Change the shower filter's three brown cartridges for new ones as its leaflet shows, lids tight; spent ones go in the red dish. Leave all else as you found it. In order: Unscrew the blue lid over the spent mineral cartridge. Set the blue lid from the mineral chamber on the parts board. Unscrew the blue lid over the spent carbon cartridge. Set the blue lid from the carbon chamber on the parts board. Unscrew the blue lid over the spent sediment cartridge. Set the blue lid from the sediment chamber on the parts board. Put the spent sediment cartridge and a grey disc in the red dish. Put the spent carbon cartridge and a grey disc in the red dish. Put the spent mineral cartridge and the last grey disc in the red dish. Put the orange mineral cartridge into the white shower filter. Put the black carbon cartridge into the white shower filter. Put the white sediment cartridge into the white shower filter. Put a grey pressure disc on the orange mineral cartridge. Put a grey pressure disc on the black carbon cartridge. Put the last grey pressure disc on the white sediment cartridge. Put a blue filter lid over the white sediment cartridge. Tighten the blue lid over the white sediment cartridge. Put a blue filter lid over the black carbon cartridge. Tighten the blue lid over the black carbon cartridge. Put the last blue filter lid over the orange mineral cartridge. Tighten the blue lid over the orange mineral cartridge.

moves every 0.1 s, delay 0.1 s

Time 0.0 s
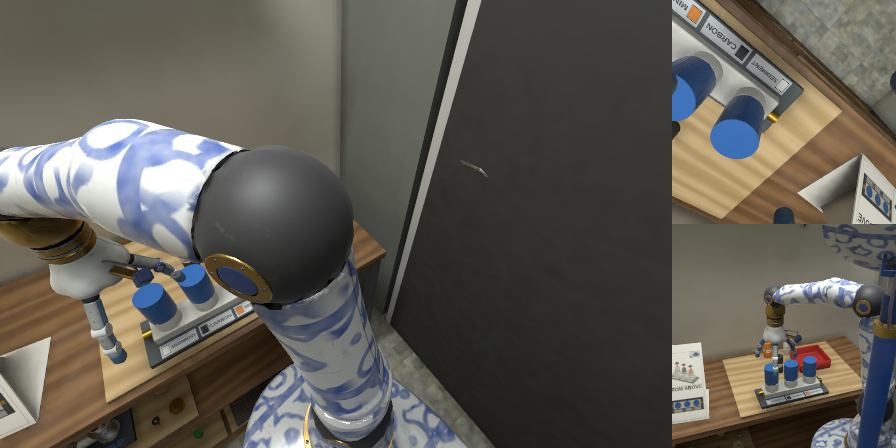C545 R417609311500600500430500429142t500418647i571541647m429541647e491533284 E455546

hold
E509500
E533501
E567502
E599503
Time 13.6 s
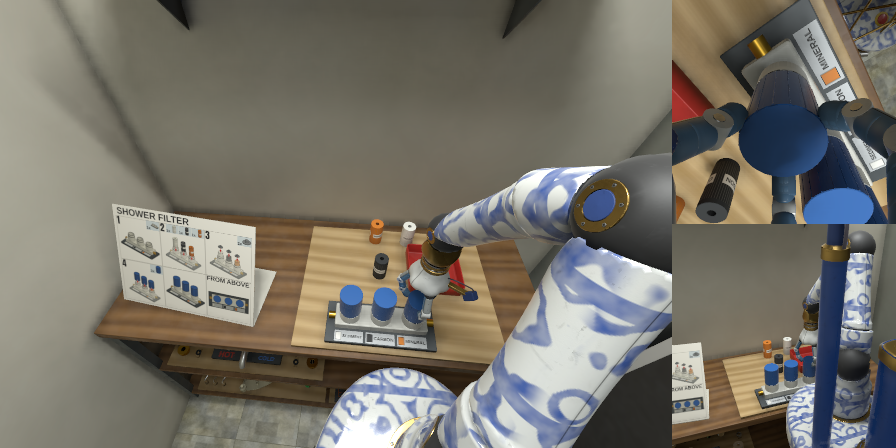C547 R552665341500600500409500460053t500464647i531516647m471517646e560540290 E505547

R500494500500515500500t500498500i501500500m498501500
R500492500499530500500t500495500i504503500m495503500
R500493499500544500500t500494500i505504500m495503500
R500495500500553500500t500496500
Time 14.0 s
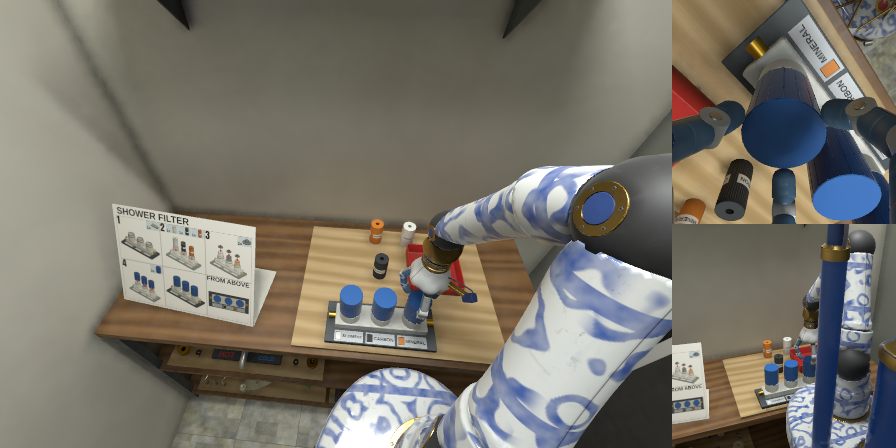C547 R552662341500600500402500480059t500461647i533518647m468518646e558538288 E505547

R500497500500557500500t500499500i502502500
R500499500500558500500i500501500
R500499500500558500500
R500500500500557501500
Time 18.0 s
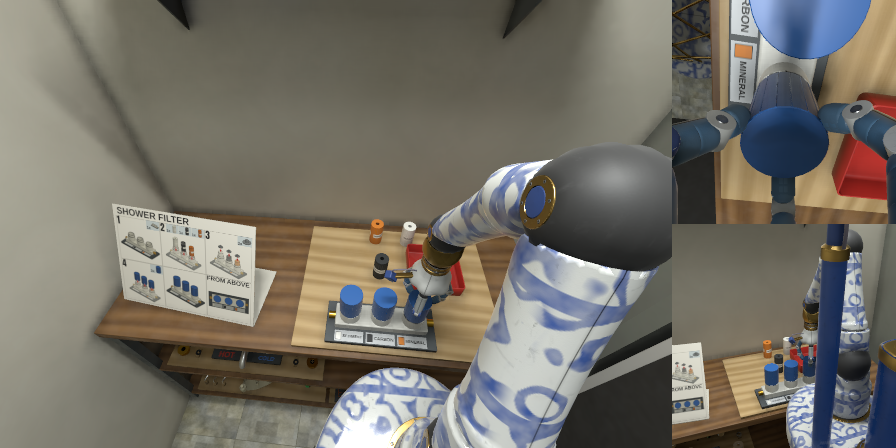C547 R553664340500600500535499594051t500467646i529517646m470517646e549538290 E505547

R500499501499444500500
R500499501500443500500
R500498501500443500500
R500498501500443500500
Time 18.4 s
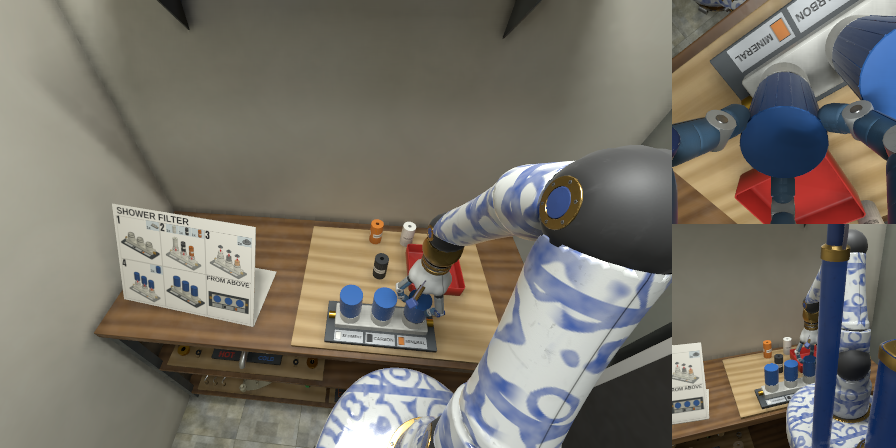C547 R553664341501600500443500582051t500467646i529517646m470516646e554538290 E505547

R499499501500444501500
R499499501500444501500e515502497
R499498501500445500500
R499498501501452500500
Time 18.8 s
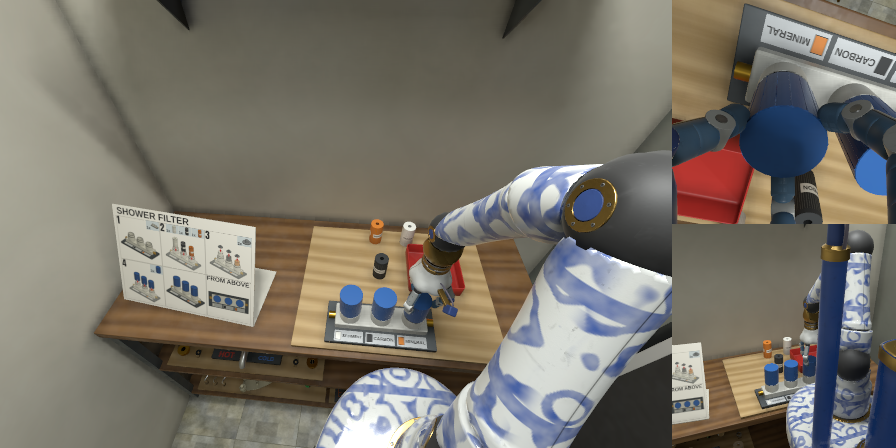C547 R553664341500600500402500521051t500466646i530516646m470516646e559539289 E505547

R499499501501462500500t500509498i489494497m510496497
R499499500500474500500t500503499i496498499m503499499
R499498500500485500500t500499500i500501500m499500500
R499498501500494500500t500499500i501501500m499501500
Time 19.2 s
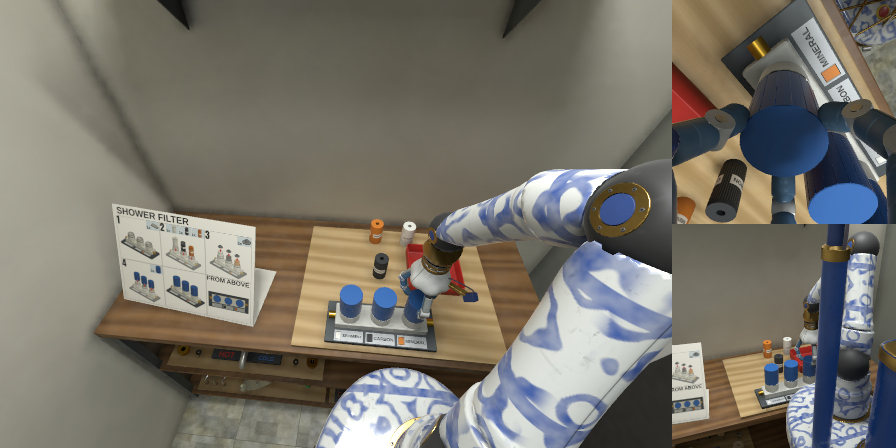C547 R553664341500600500407500463052t500466646i530516647m470516646e562540289 E505547

R499497500500501500500t500498500i501501500m498501500
R500495500500515500500t500498500i501501500m498501500
R500494499500530500500t500495500i504502500m495503500
R500494499500544500500t500495500i504503500m495503500
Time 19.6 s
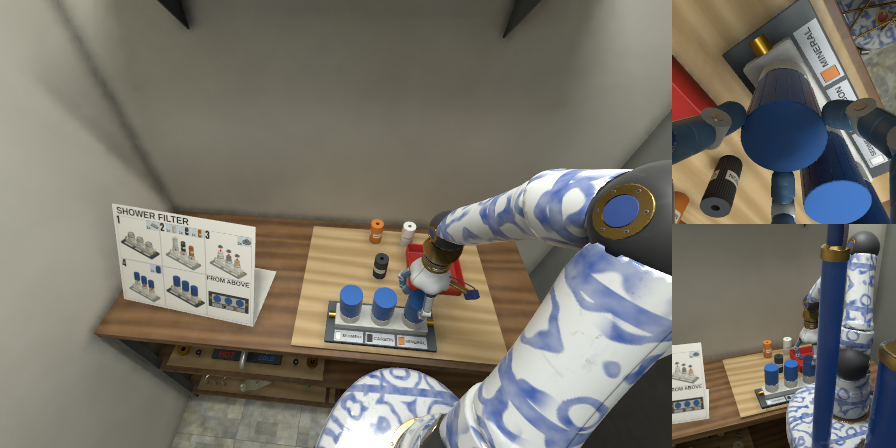C547 R553662341500600500406500467057t500463647i533518647m468517646e562539287 E505547

R500495500500553500500
R500497500500557501500m498502500
R500499500499557501500
R500500500499557500500
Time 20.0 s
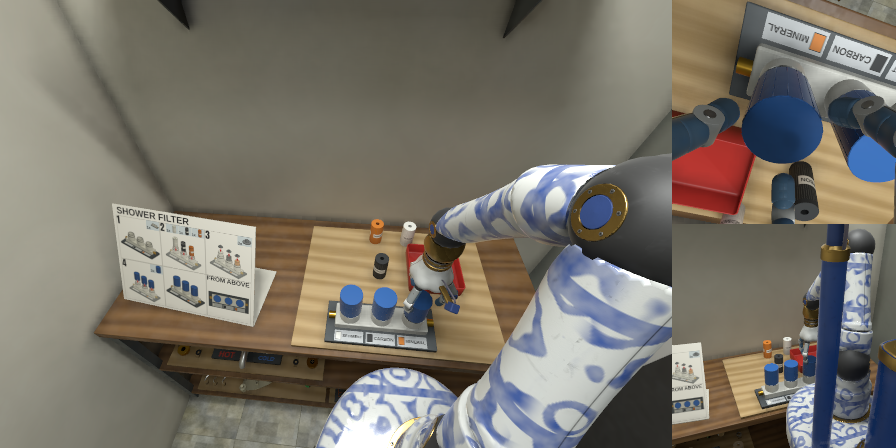C547 R552660341500600501409500541067t500458647i536521647m464520646e556537286 E505547

R501500500500558500500
R500499500500558500500
R500499500500557500500
R500500500500557500500
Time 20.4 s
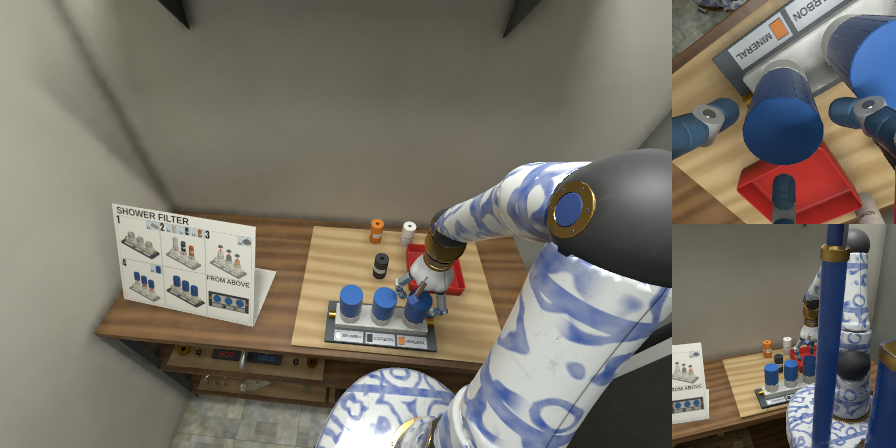C547 R552660341500600500473500596067t500458647i536521647m464521646e552537287 E504547

R501500500500557500500
R500500500500557500500e496499502
R500500500500557500500
R500500500500558500500
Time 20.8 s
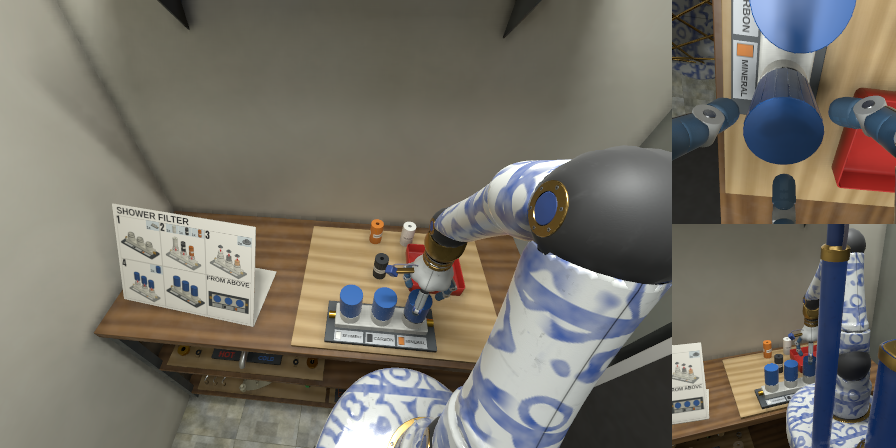C547 R552661341500600500556500583067t500458647i536521647m464521646e549537287 E505547

R500500500500558500500
R500499500500557500500
R500499500500557500500
R500500500500558500500
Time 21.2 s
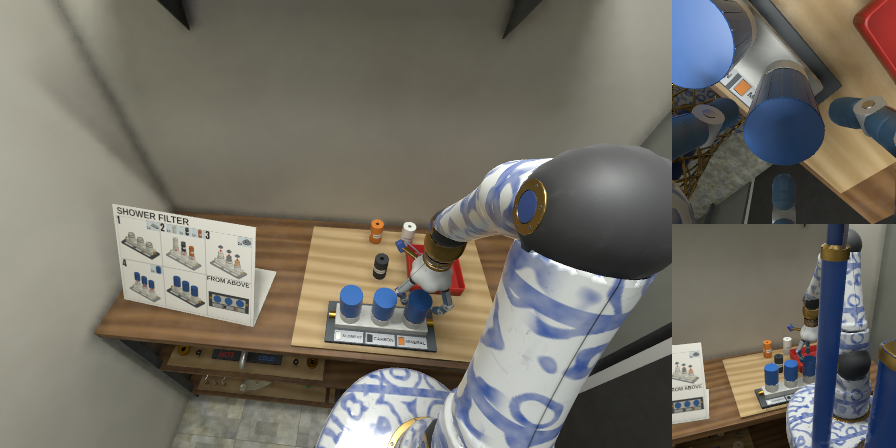C547 R552661341500600500600500510067t500458647i536521647m464521646e546537288 E504547

R500501500500558500500
R501503500500557500500
R500506500500556499500t500503500i497499500m502499500
R500508500500548499500t500505500i495497500m504498500e496503506
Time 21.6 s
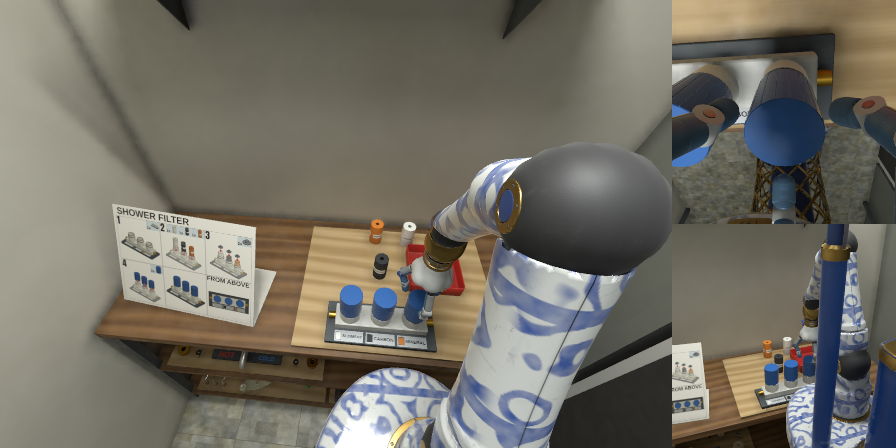C547 R553661341500600500571500429067t500458647i536521647m464521646e543537289 E505547

R500507500500537500500t500505500
R501504499500521500500t500505500i495497500m504498500
Rt500505500i495497500m504498500
Rt500505500i495497500m504497500
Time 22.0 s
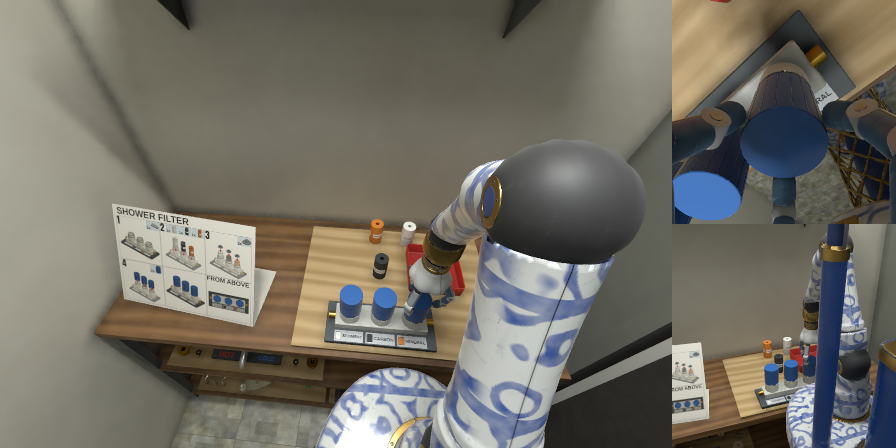C547 R553664341500600500522500403058t500464647i532518647m467519646e541538291 E505547

R500500500500500500500t500501500i499499500m500499500
Rt500505499i494496498m505497499
R500500500500497500500t500509497i488493496m511494497
R499500500500485500500t500512496i485491494m515492495
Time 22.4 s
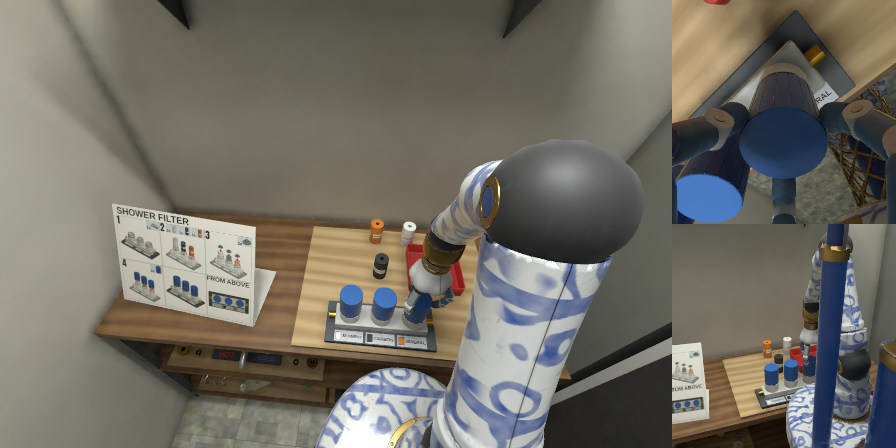C547 R553664341500600500522500402054t500465647i530517647m469518647e541538291 E505547

R499500500500470500500
R500499500500457500500
R500499500500447500500m513492496
R499499500500444500500
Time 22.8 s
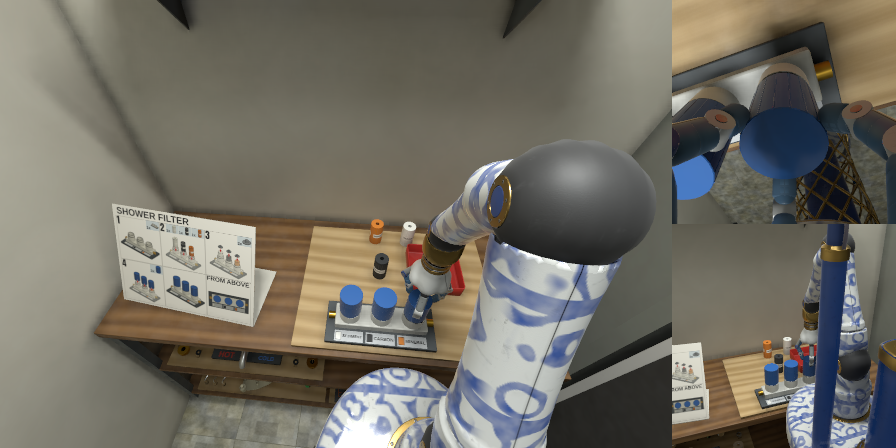C547 R553664341500600500567500426052t500466646i529517647m470518646e543538291 E505547

R499499500500444500500
R499499500500443500500
R500499500500443501500
R500499500500444501500
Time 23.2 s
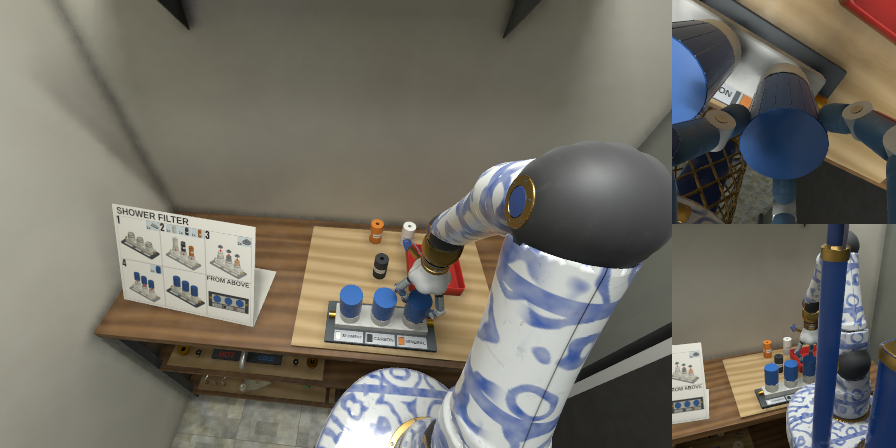C547 R552664341501600500600499503052t500467646i529517647m470518646e546538291 E505547

R499499500500444500500
R499499499500444500500
R499499500500443500500
R499499500500443500500
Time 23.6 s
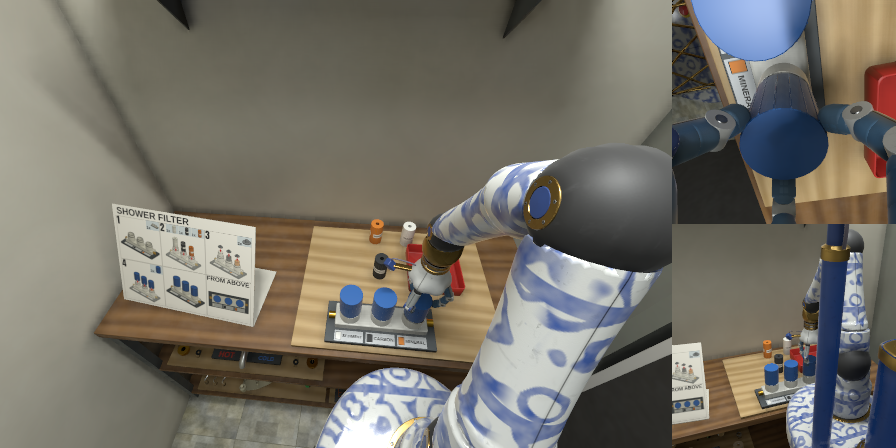C547 R552664341500600500563500577052t500466646i529517646m469518646e549538290 E505547

R500499500500443500500e513501498
R500499500500444500500m515493495
R500499500500444501500
R499499500500443500500
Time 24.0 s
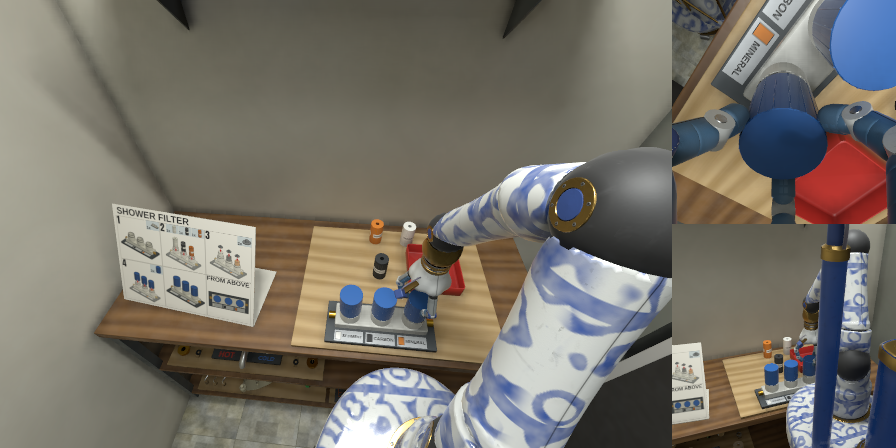C547 R552664340501600500483500598052t500466646i529517646m469517646e554538289 E505547

R499499500500443500500
R499499500500444500500
R500499500500444500500
R499499500500444500500
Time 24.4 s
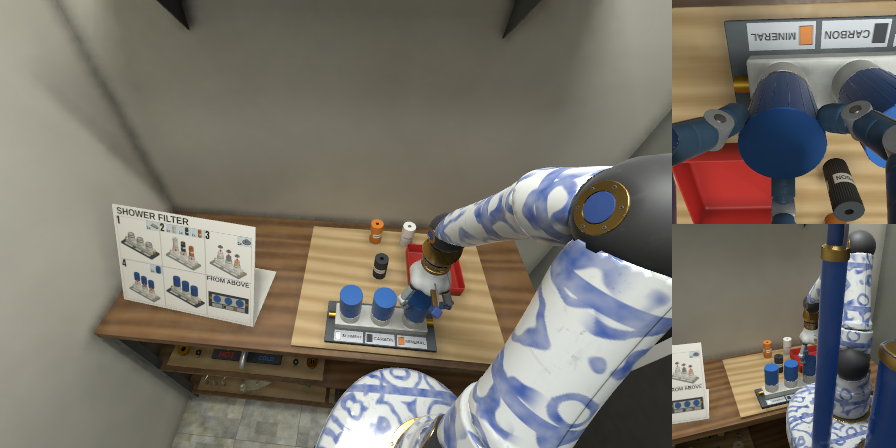C547 R552664340500600500414500551052t500466646i529516646m469517646e559539289 E505547

R499499500500445500500
R499499500500452500500
R499499500500462500500t500509498i490494497m511496497
R499499500500474500500t500503499i496498499m503498499e512503499
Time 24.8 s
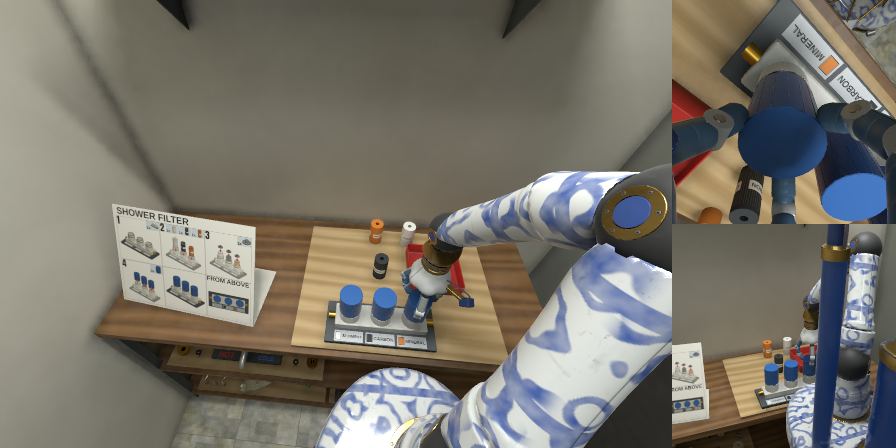C547 R552664340501600500403501477052t500465646i529516646m470517646e564540288 E505547

R499499500500485501500t500499500i500501500m499500500
R499498500500494501500t500499500i501501500m498501500
R499497500500501500500t500499500i501501500m498501500
R499495501500515500500t500499500i502501500m498502500
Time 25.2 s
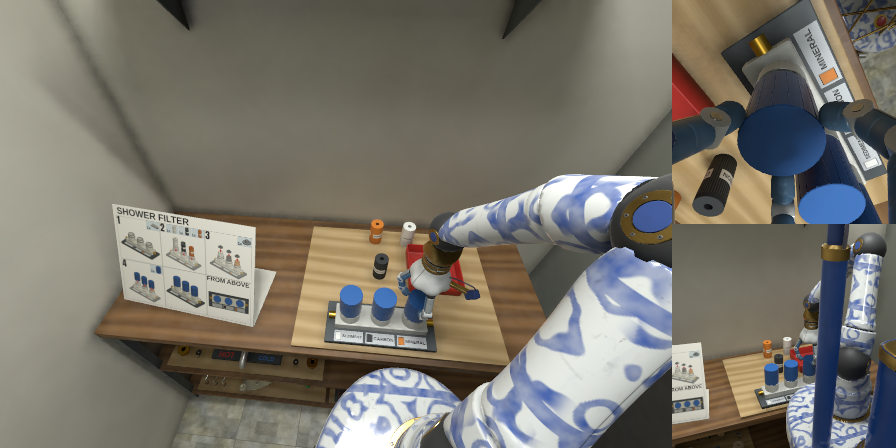C547 R552663340500600500409500459057t500462647i531517647m468518646e568541287 E505547

R500493501500530500500t500496500i505503500m496503500
R500493500500544500500t500495499i505503500
R500494500500553500500t500497500
R500497500499557500500i502502500
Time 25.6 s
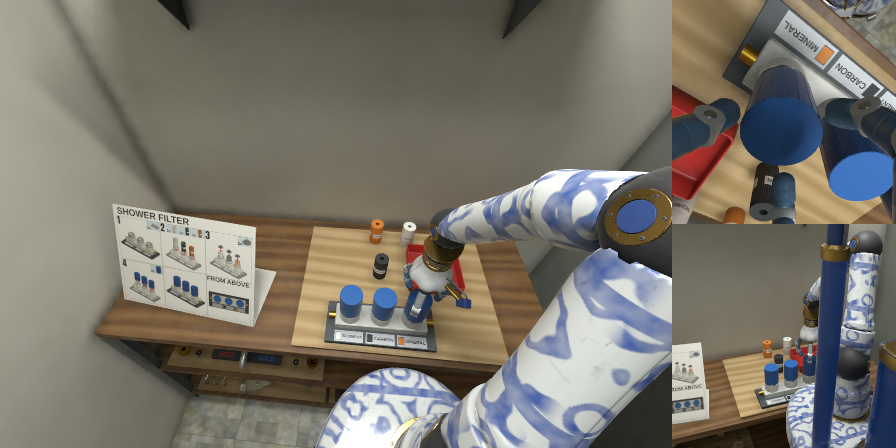C547 R552661340500600500400500509066t500458646i535520647m465520646e563539286 E505547

R501499500499557500500
R501500500500557500500
R500499500500558500500
R500500500500558500500
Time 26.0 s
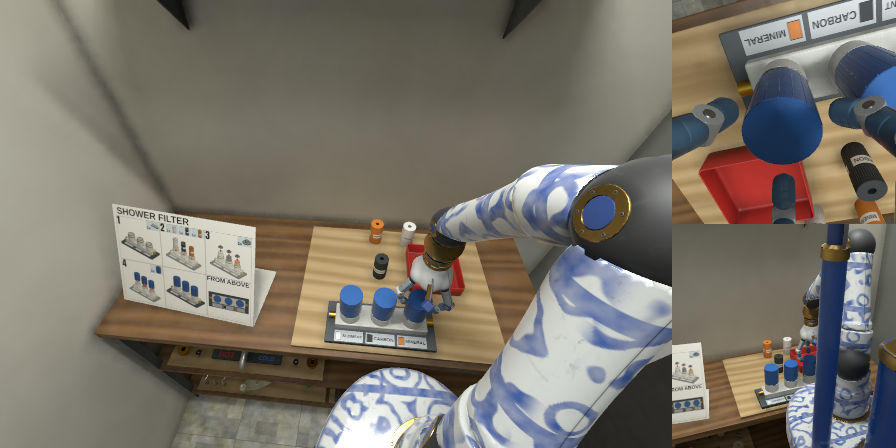C547 R552660340500600500453500588067t500458647i536521647m464520646e556537286 E505547

R500500500500557500500
R500500500500557500500
R500499500500558500500
R500500500500558500500e496500500
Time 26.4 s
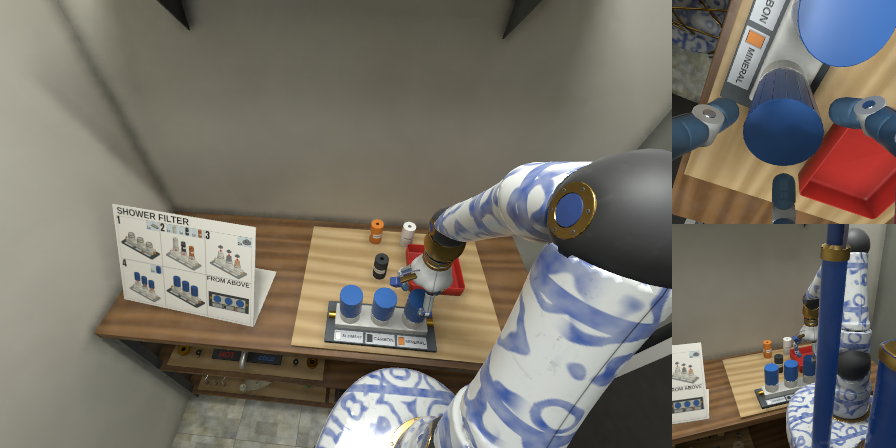C547 R552660341500600500527500596067t500458647i536521647m464520646e552537287 E505547

R501500500500557500500
R501500500500557500500
R500500500500557500500
R500500500500558500500
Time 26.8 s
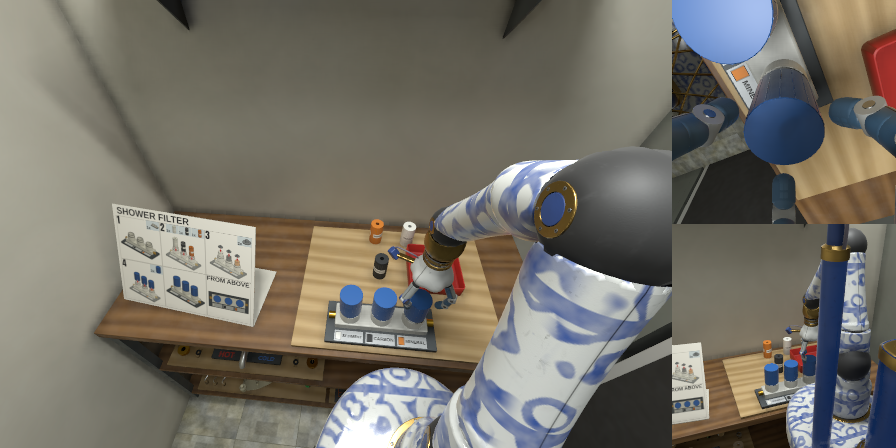C547 R552660341500600500591500541067t500458647i536521647m464520646e550537287 E505547

R500499500500558500500
R500499500500557500500
R500500500500557500500
R500503500500557500500
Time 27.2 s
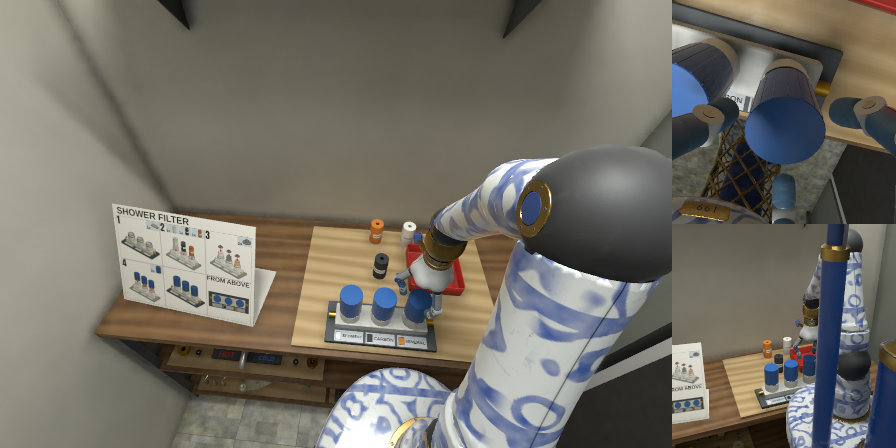C547 R552660341500600500590500456067t500458647i536521647m464520646e546537287 E505547

R500506500500556499500t500503500i498499500m502499500
R500508500500548499500t500505500i496497500m504498500
R500508499500538500500t500505500
R500505499500521500500t500505500i496497500m504498500
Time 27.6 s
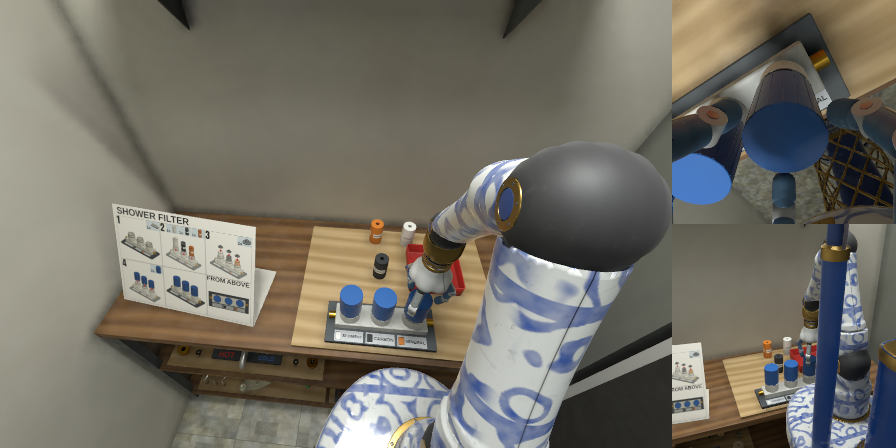C547 R552663341500600500533500406062t500461647i534519647m466519646e543537290 E505547

R500501500500507500500t500506500i495498500m504498500
Rt500506500i495498500m504498500
Rt500501500i499500500m504498501
R500500500500497500500t500502499i498499499m501499500
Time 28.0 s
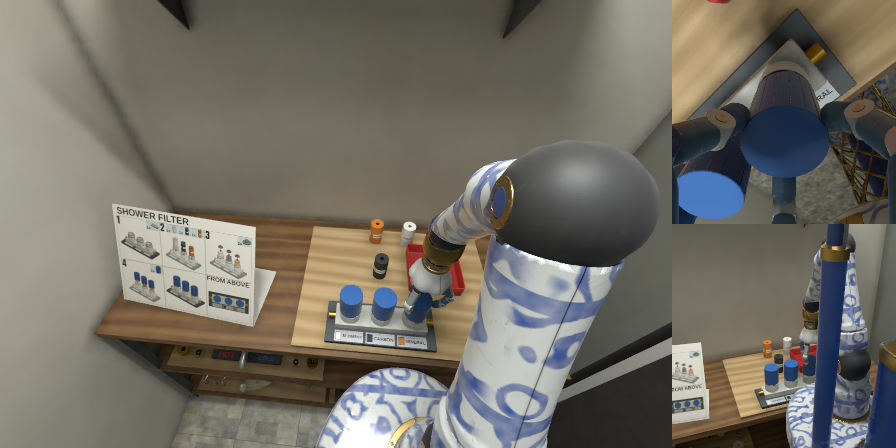C547 R552663341500600500521500402053t500466647i531518647m470518646e543538291 E505547

R500500499500484500500t500507498i492495498m507496498
R500500500500470500500t500513496i485491495m513492495
R500499500500456500500t500517495i481488493m518490493e510499498
R500499499500447500500
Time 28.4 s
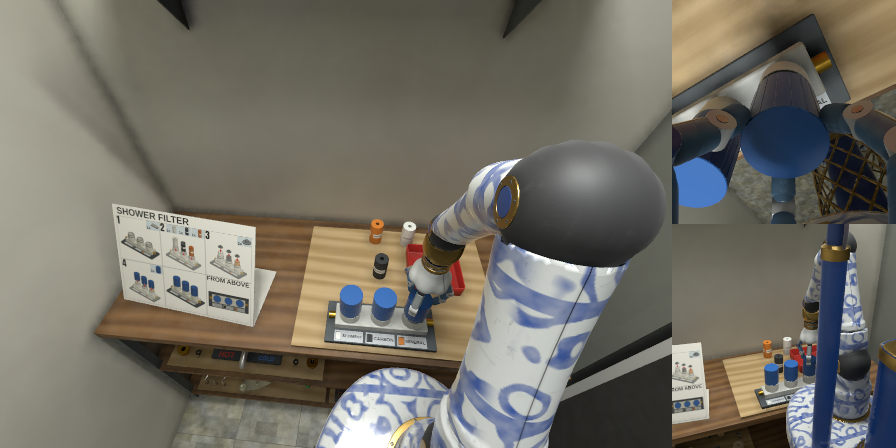C547 R552664341500600500551500414051t500467647i529518647m471516646e544538291 E505547

R501499499500443500500
R500499499500442500500m518491493
R501499499500442500500t500515495
R501499500500443500500
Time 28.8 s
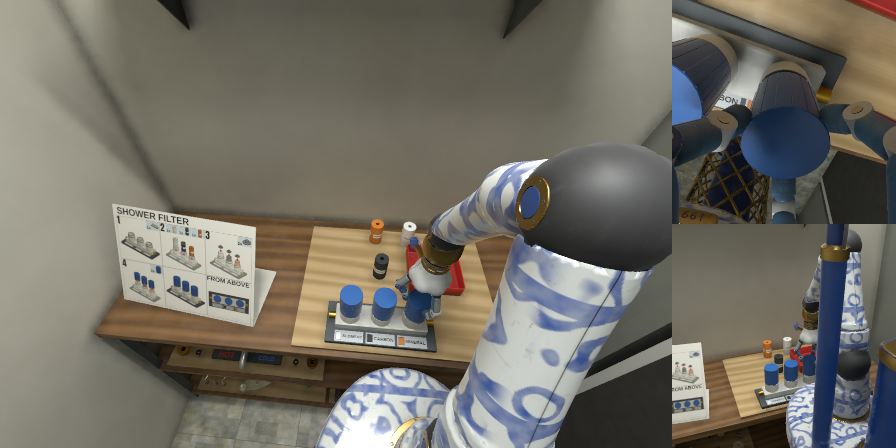C547 R552664340500600500599500483050t500468647i529518647m471516646e548538290 E505547

R501499500500443500500
R501499500500442500500
R501499500500442500500
R500499501500443500500
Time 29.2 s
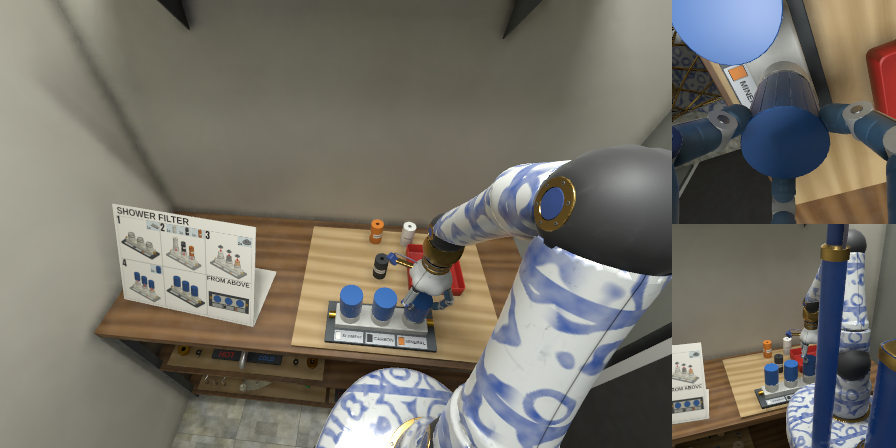C547 R553663340501600500569500573050t500468647i529517647m471516646e552538289 E505547

R500499501500442500500
R500499501500442500500i483487493m518491493e514502498
R500499501500443500500
R500499501500442501500
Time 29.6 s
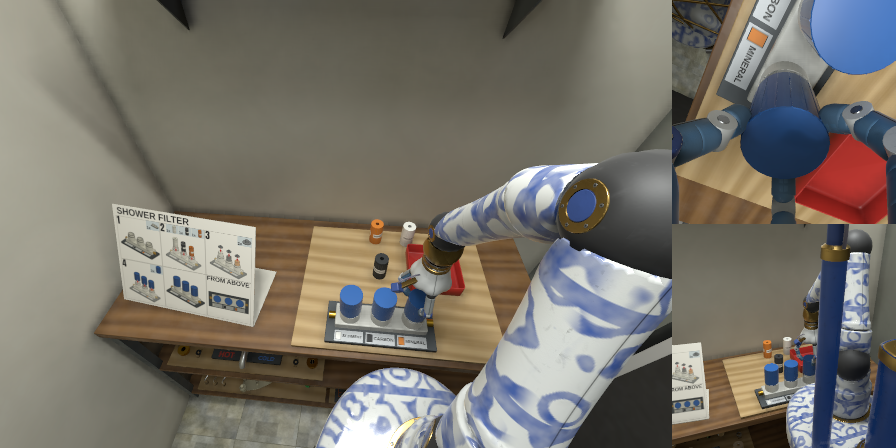C547 R553663340501600500488500599050t500467647i529517647m471516646e557539289 E505547

R499499501500442500500
R499498501501443500500
R499498501500443500500
R499498501500442500500
